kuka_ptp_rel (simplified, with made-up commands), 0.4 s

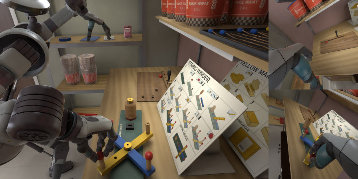R joints -29 53 85 101 104 -89 -47, 301 -773 1009, 1 -1 -100, 91 42 0, 10, tips 20 42 152, 35 70 153, 9 75 153. L joints 147 38 -81 134 86 -97 96, 508 16 1204, 0 0 -100, -100 0 0, 119, tips 21 14 152, 30 -130 154, 6 -130 154. Torso joints 400. Camera 270 -1134 1406, 35 81 -47, 91 -41 -2

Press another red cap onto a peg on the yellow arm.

R: PTP_REL {A1 -0.03, A2 0.19, A3 0.48, A4 0.09, A5 0.08, A6 -0.34, A7 0.34}
R: GRIP(0.0)
R: SET_thumb({thumb_x -5.8, thumb_y -34.2, thumb_z 13.9})
R: SET_index({index_x 5.1, index_y 15.7, index_z 6.7})
R: SET_middle({middle_x 0.2, middle_y 16.0, middle_z 6.7})
L: PTP_REL {A1 0.01, A2 0.15, A3 0.05, A4 0.11, A5 0.03, A6 0.02, A7 -0.01}
